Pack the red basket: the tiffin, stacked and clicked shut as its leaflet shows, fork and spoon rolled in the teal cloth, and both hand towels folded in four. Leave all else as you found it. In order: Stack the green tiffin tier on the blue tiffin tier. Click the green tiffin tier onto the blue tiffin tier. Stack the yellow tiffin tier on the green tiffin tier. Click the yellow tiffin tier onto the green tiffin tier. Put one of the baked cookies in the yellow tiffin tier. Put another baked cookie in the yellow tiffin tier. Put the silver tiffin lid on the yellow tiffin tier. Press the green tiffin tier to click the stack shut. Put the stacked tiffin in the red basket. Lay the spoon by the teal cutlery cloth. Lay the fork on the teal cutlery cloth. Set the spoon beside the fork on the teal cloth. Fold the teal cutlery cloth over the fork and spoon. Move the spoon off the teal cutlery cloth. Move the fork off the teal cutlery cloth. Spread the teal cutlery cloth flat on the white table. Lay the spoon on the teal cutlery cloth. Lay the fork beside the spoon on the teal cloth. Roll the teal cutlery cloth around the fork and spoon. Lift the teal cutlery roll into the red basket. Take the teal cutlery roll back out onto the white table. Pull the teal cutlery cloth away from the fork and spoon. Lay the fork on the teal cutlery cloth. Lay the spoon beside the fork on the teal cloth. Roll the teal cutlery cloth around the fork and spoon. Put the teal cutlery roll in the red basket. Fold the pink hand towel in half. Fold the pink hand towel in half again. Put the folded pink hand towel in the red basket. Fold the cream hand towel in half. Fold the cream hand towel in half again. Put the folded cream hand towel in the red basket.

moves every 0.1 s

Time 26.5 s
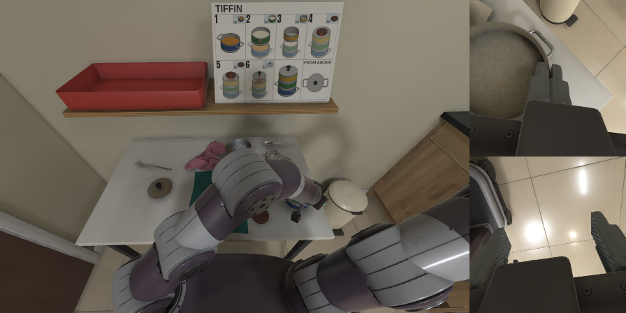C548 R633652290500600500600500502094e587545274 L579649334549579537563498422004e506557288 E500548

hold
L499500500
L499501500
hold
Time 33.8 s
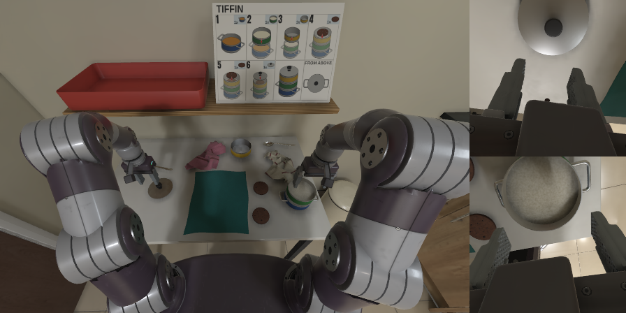C548 R569636339500600500600500501094e556538285 L416647349500600500600500501050e437548299 E500548

hold
R501498498
hold
hold
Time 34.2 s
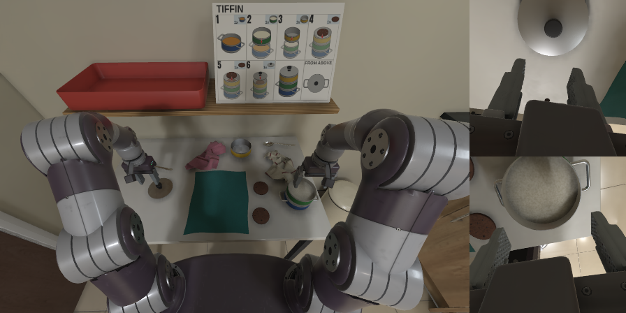C548 R569636339500600500600500501094e556537285 L416647349501600500600499501050e437548299 E500548

R500500499 L500499499
hold
R500502500
R499506504
R498511507501500500500
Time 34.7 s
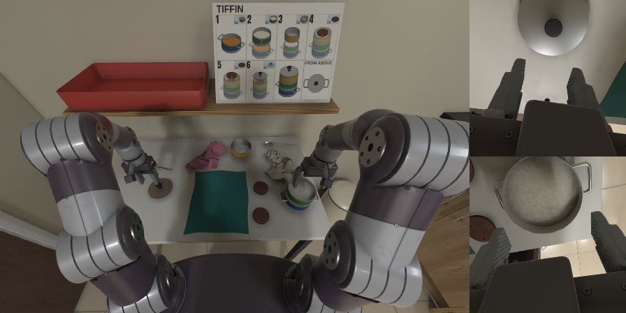C548 R569638339500600499600500501094e556538287 L416647349501600500600499501050e437548299 E500548

R497516510
R497518510
R498517507
R500514502
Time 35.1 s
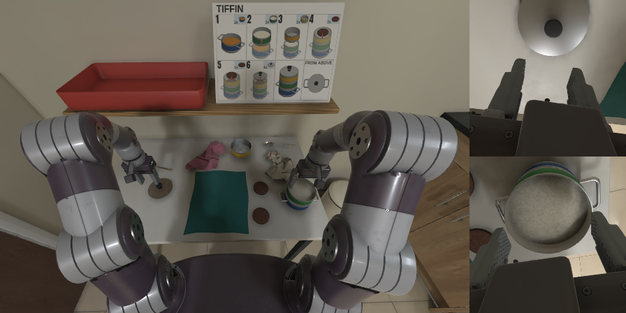C548 R568646343500600500600500501094e557541293 L416647348501600500600499501050e437548299 E500548

R500512500
R500510499
R500506499
R501503499
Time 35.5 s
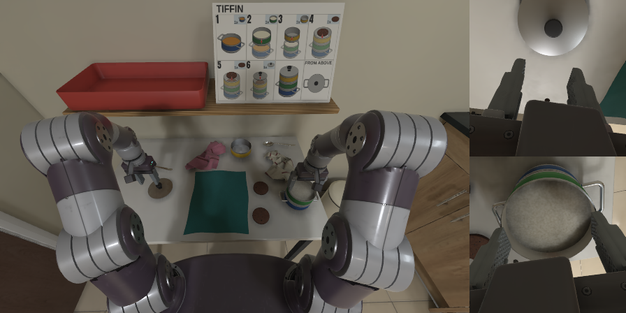C548 R568649344500600500600500501094e558543295 L416647348501600500600499501050e437548299 E500548

hold
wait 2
R500500500
R500503500
R500506499
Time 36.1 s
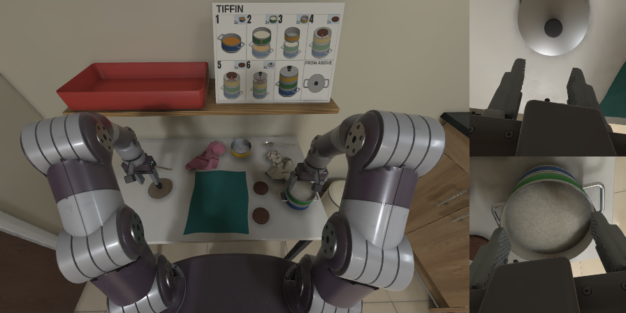C548 R568650344500600500600500501094e558543296 L416647349501600500600499501050e437548299 E500548

R500508499
R500510499
R500511499
R500511499
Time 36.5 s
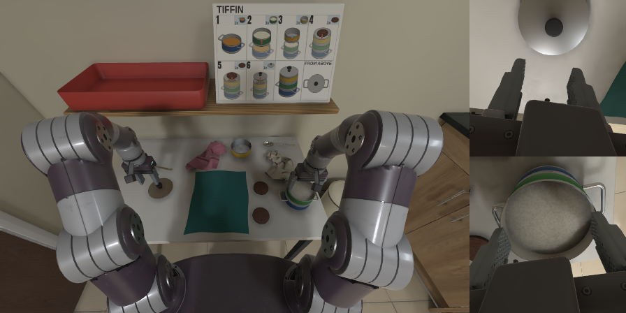C548 R568650344499600501600501501094e558544297 L416647349501600500600499501050e437548300 E500548

R500512499
hold
R500513499
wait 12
R501500500
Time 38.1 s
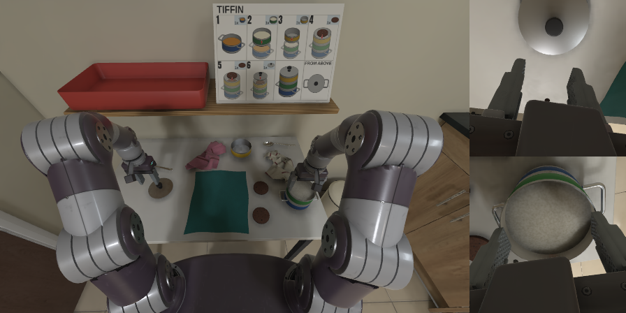C548 R568650345499600501600501501094e558544298 L416647349501600500600499501050e438548300 E500548

R500498499
R500490499
R499481498501499499497
R499482500503499499500
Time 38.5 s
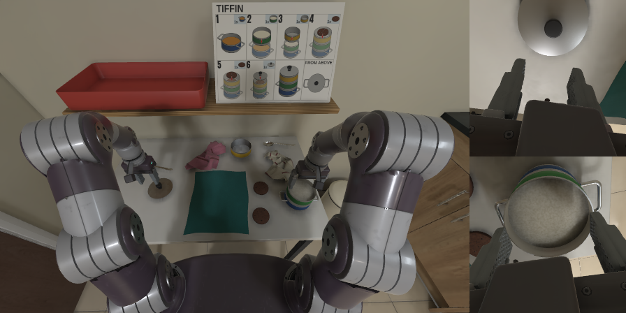C548 R568645344500600501600500502091e557542294 L416647348501600500600499501050e437548299 E500548

R496490504504499500492
R486497515507499500500
R475500525510499500492
R465501533511498500500
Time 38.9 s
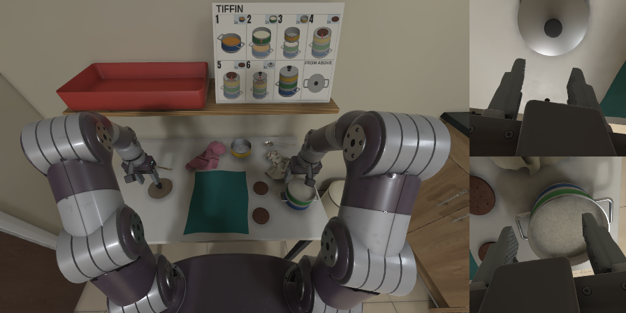C548 R562644350501599510600499503075e554541293 L416647349500600500600500501050e437548299 E500548

R461501538512498501492
R461502539513498501500
R464504536513497501492
R467508533514496502500
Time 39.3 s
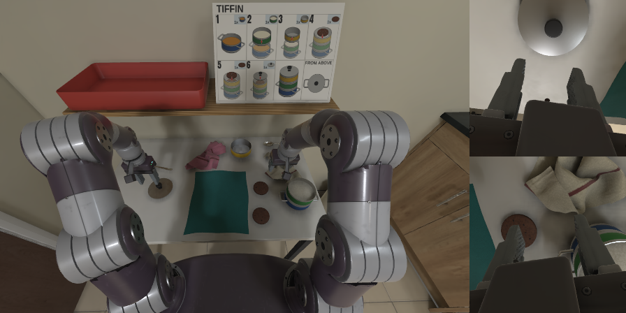C548 R545646367499596528600499506059e549544298 L416647348500600500600500501050e437548299 E500548

R469514531515495502492
R471519530516495502500
R472520530516495502493
R476519530515495502500e490524517 Le500499501
